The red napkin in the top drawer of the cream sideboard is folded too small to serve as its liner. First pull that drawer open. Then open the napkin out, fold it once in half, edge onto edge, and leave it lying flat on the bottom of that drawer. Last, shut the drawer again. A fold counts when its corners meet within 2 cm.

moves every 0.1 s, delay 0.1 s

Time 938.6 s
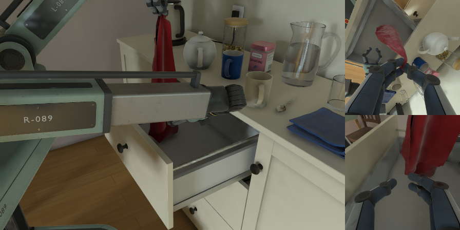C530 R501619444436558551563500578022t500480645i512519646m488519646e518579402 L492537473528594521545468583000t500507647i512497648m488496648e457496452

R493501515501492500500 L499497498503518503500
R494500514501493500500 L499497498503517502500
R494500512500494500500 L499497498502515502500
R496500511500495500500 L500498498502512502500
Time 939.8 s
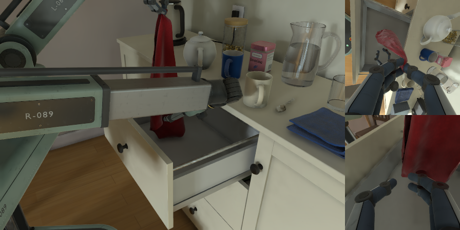C530 R498619452431558543553500585022t500480645i512519646m488519646e519580412 L491536472529594517569467564000t500507647i512497648m488496648e457495453

L500499500
hold
hold
hold
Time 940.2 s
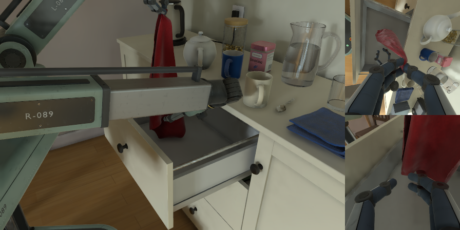C530 R498619452431558543553500585022t500480645i512519646m488519646e519580412 L491536472529594517569467564000t500507647i512497648m488496648e457495453

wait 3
R498499499
R496499499500502500500
R491500499500504500500
R487500500500507500500
R482501500500509500500
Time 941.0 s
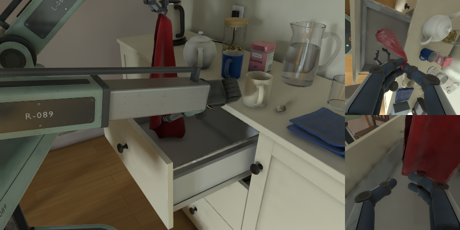C530 R496619451432558545555500584022t500480645i512519646m488519646e516580411 L491536472529594517569467564000t500507647i512497648m488496648e457495453

R478501499500511500500
R476501500500512500500
R476501500500512500500
R478501502500511500500
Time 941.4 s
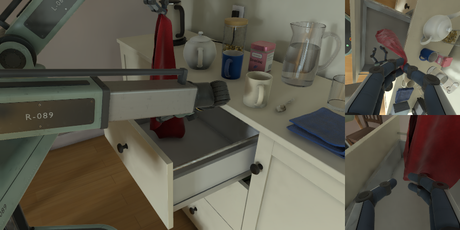C530 R489620452437558552564500577022t500480645i512519646m488519646e505580406 L491536472529594517569467564000t500507647i512497648m488496648e457495453

R481501503501509500500
R484501504501508500500
R488500504500506500500
R491500503
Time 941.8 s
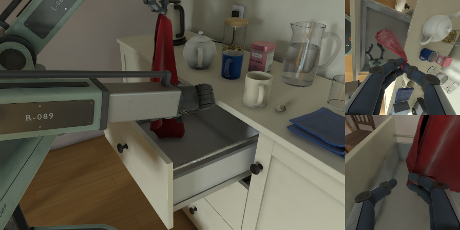C530 R483621453443557559572500570022t500480645i512519646m488519646e497580404 L491536472529594517569467564000t500507647i512497648m488496648e457495453

R494500502500503500500
hold
hold
hold
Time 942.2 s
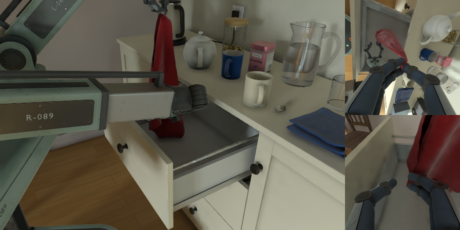C530 R482621454445558561574500567022t500480645i512519646m488519646e495580403 L491536472529594517569467564000t500507647i512497648m488496648e457495453

hold
hold
R502498500
R504498501
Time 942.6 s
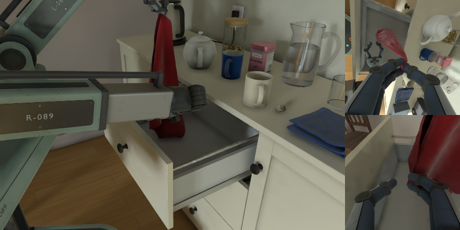C530 R482621454445558561574500567022t500480645i512519646m488519646e495580403 L491536472529594517569467564000t500507647i512497648m488496648e457495453

R507497502
R509496503
R509496505
R507496507
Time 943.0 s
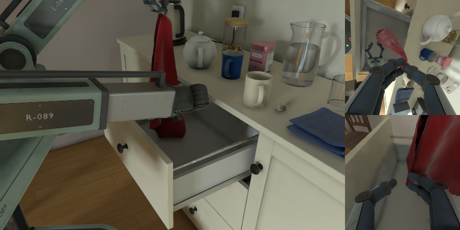C530 R484620455445558561574500567022t500480645i512519646m488519646e497579404 L491536472529594517569467564000t500507647i512497648m488496648e457495453

R502497509
R498498511
R495499511
R493499511
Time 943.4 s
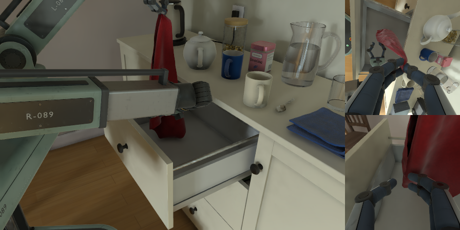C530 R484620458445558561574500567022t500480645i512519646m488519646e497579407 L491536472529594517569467564000t500507647i512497648m488496648e457495453

R492499511
R491499511
R493499509
R494499507
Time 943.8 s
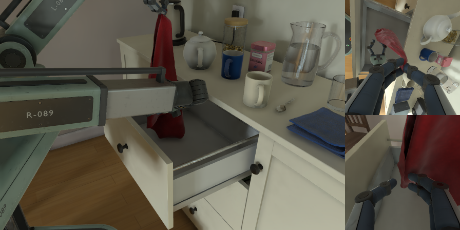C530 R482619461445558561574500567022t500480645i512519646m488519646e495579410 L491536472529594517569467564000t500507647i512497648m488496648e457495453

hold
hold
hold
hold
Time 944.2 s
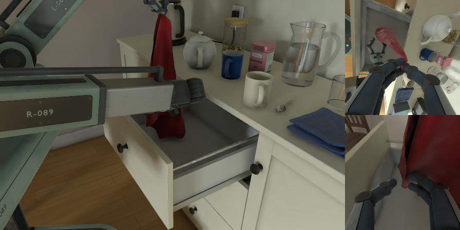C530 R481619463445558561574500567022t500480645i512519646m488519646e495579411 L491536472529594517569467564000t500507647i512497648m488496648e457495453

hold
hold
hold
hold
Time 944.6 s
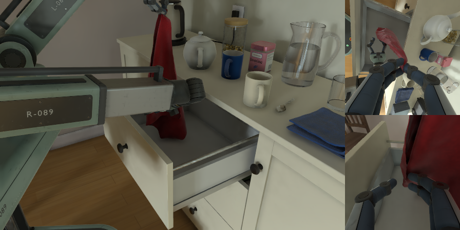C530 R481619463445558561574500567022t500480645i512519646m488519646e494579411 L491536472529594517569467564000t500507647i512497648m488496648e457495453

hold
hold
hold
hold
